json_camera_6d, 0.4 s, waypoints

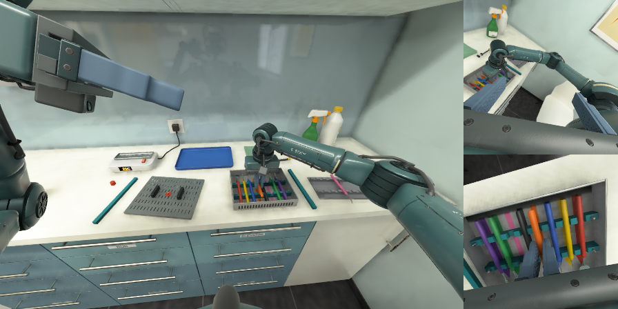R 103 114 587, 0 84 55, -100 4 -7, 8. L -80 -71 200, 88 22 42, 36 27 -89, 110. Base. Head -1 34. Camera 469, 0 -83 -55
{"right": {"position": [0.103, 0.114, 0.587], "rotation": [0.079, 0.547, -0.833, -0.997, 0.044, -0.065], "gripper": 0.008}, "left": {"position": [-0.080, -0.071, 0.200], "rotation": [0.310, -0.936, -0.165, 0.356, 0.275, -0.893], "gripper": 0.110}, "base": [0.000, 0.000, 0.000], "head": [-0.026, 0.587]}

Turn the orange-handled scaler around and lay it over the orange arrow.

{"right": {"position": [0.102, 0.118, 0.590], "rotation": [0.077, 0.549, -0.833, -0.997, 0.042, -0.064], "gripper": 0.000}, "left": {"position": [-0.080, -0.071, 0.200], "rotation": [0.310, -0.936, -0.165, 0.356, 0.275, -0.893], "gripper": 0.110}, "base": [0.000, 0.000, 0.000], "head": [-0.023, 0.585]}
